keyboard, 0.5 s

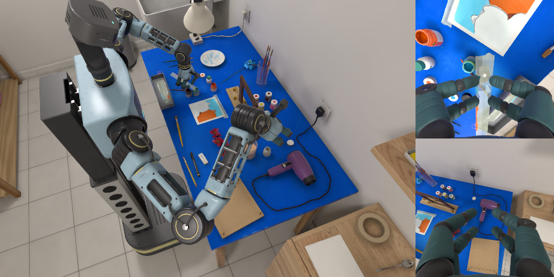R 191 744 528, 52 77 37, 57 1 -82, 24, tips 19 -20 131, 19 20 131, -19 20 131, -19 -20 131. L -155 1096 1087, 0 100 1, -63 1 -78, 13, tips 19 14 110, 19 -15 109, -19 -16 109, -19 13 109. Base. Camera 1185, -4 83 56, 100 5 0

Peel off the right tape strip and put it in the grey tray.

R> x1 L> a88 f12 w1 e19 x13 index 0 0 1 ring 0 0 -1
